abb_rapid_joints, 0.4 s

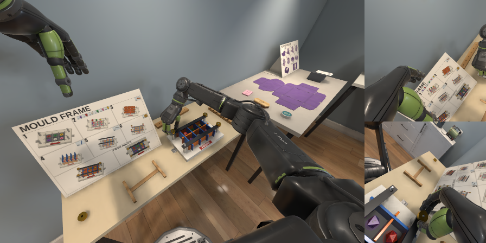R joints 77 23 -73 56 110 -91 -86, 534 -106 87, 0 -1 -100, -48 88 -1, 18, tips 15 30 124, 24 63 125, 7 63 125, -10 40 63, -21 39 56. L joints 124 36 -77 101 90 -102 64, 443 127 424, 0 0 -100, -100 0 0, 96, tips 15 12 123, 21 -106 124, 4 -106 125, -13 -107 122, -28 -104 102. Torso joints 355. Base. Camera 103 -24 550, 70 -22 -68, -29 -96 0
T_ROB_R: MoveAbsJ [77.2,22.9,-72.7,56.4,109.8,-91.3,-86.1], vmax, fine, tool0;
T_ROB_R: g_MoveTo 18.2;
T_ROB_R: Set_thumb [14.6,29.6,123.9];
T_ROB_R: Set_index [23.5,63.0,125.0];
T_ROB_R: Set_middle [6.9,62.6,125.2];
T_ROB_R: Set_ring [-10.1,40.0,62.5];
T_ROB_R: Set_little [-20.9,39.4,56.3];
T_ROB_L: MoveAbsJ [124.3,36.4,-76.9,101.0,90.0,-101.7,64.4], vmax, fine, tool0;
T_ROB_L: g_MoveTo 96.0;
T_ROB_L: Set_thumb [15.1,12.0,123.1];
T_ROB_L: Set_index [21.1,-105.7,124.2];
T_ROB_L: Set_middle [4.0,-106.2,125.3];
T_ROB_L: Set_ring [-12.5,-106.9,121.5];
T_ROB_L: Set_little [-28.1,-104.4,102.2];
Set_torso [355.4];
Set_base [0.0,0.0,0.0];

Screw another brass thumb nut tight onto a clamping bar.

T_ROB_R: MoveAbsJ [74.9,28.9,-71.3,66.7,107.4,-81.1,-70.1], vmax, fine, tool0;
T_ROB_R: g_MoveTo 2.2;
T_ROB_R: Set_thumb [18.8,58.5,112.9];
T_ROB_R: Set_index [21.6,49.5,120.9];
T_ROB_R: Set_middle [5.8,48.8,119.3];
T_ROB_R: Set_ring [-10.0,40.0,58.6];
T_ROB_R: Set_little [-20.9,39.9,53.0];
T_ROB_L: MoveAbsJ [124.2,36.4,-76.9,100.9,90.0,-101.7,64.3], vmax, fine, tool0;
